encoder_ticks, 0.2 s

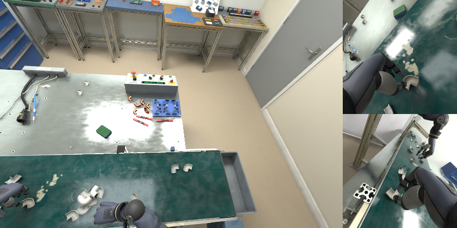R joints 43 29 -51 99 85 -68 -43, 466 -8 187, -3 22 -98, -2 98 22, 5, tips 15 33 124, 15 61 125, 7 44 74, -10 40 66, -21 39 59. L joints 47 59 -46 94 63 -73 16, 553 357 191, -23 4 -97, -96 18 23, 4, tips 15 -33 124, 15 -61 126, 6 -44 74, -10 -40 66, -21 -39 59. Torso joints 761. Base. Camera 492 -205 1011, 55 -13 -83, -4 -99 13
2540,2382,1471,3170,3017,1277,1556,5,15,33,124,15,61,125,7,44,74,-10,40,66,-21,39,59,2581,2716,1522,3116,2766,1215,2228,4,15,-33,124,15,-61,126,6,-44,74,-10,-40,66,-21,-39,59,761,0,0,2048

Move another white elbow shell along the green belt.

2534,2382,1472,3163,3017,1283,1546,5,15,33,124,15,61,125,7,44,73,-10,40,66,-22,39,59,2579,2716,1522,3115,2764,1219,2231,5,15,-33,124,16,-62,125,6,-44,74,-10,-40,66,-21,-39,59,761,0,0,2048
